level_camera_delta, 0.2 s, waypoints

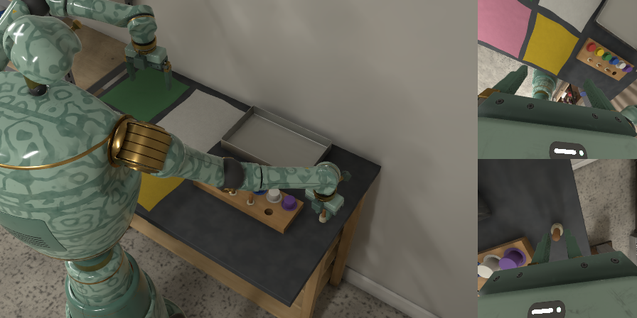R 269 1365 987, 11 99 12, 76 0 -65, 28. L -264 1024 1224, 0 100 0, 94 0 -35, 110. Base. Camera 1413, 0 75 66, 100 0 0

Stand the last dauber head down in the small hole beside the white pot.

R500501500500500500498 L500500500 B500500500
